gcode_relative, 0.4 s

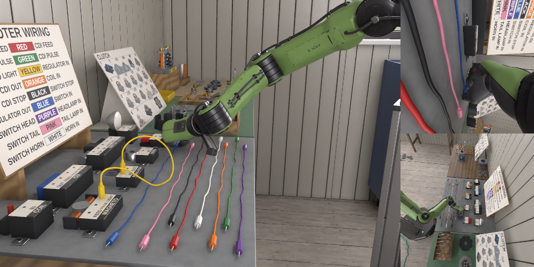R 254 -660 11, -64 -49 -59, 57 -82 6, 1, tips 13 34 125, 16 57 127, 6 44 74, -10 40 65. Base. Camera 1093 19 358, -79 -55 -28, -58 82 0

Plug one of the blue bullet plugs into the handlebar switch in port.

G91 G1 X-0.9 Y0.0 Z3.8 A-0.3 B0.3 C0.0 S0.0
M100 (thumb) 1.2 8.4 -3.4
M100 (index) 1.3 -6.6 -2.6
M100 (middle) 0.0 0.1 -2.3
M100 (ring) 0.0 0.1 -3.8
